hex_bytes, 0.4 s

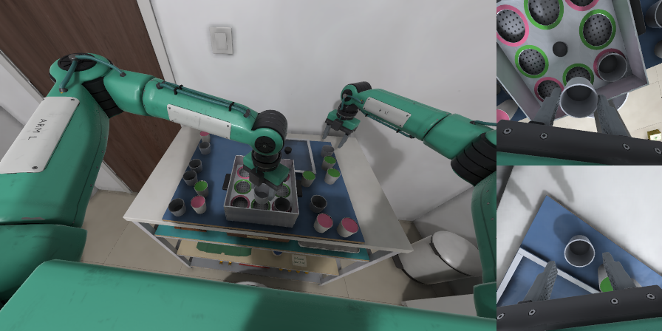R 373 467 576, -1 100 0, 62 0 -78, 67. L 43 413 277, 1 100 0, 75 -1 -66, 52. Base. Camera 566, 0 74 67, 100 0 0

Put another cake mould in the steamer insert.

7F77FF98380080080062F8037DFA118008008008D2800800800
